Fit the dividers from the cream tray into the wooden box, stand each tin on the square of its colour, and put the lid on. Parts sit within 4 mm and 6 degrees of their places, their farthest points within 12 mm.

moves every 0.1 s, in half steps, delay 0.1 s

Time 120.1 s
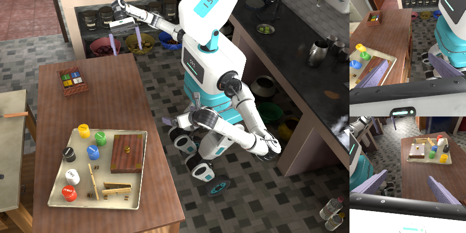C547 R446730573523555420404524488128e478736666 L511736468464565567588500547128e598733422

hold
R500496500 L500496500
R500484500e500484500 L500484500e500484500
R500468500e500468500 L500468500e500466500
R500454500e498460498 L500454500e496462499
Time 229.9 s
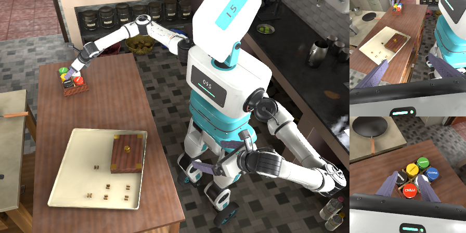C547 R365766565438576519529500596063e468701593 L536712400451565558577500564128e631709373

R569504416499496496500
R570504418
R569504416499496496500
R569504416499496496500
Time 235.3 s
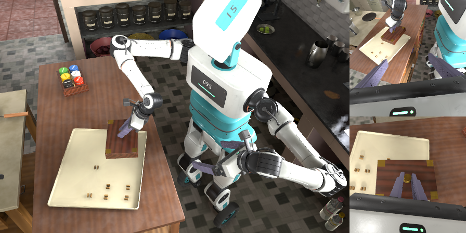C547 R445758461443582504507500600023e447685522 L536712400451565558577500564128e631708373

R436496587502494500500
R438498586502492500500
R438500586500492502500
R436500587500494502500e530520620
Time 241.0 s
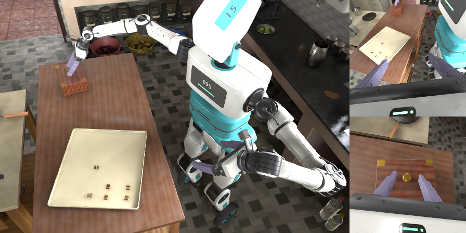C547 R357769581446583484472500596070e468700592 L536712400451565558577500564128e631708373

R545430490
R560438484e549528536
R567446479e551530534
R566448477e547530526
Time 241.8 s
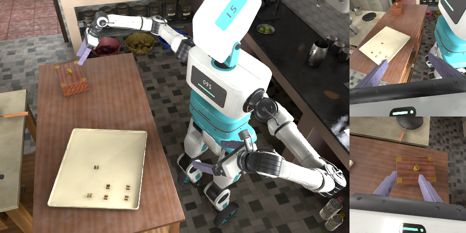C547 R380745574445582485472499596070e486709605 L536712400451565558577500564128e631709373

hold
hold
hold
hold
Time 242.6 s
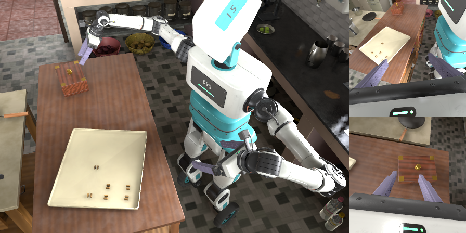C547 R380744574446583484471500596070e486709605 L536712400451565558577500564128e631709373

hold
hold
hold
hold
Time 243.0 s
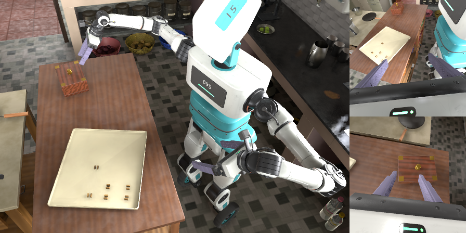C547 R380744574446583484471500596070e486709605 L536712400451565558577500564128e631709373

done
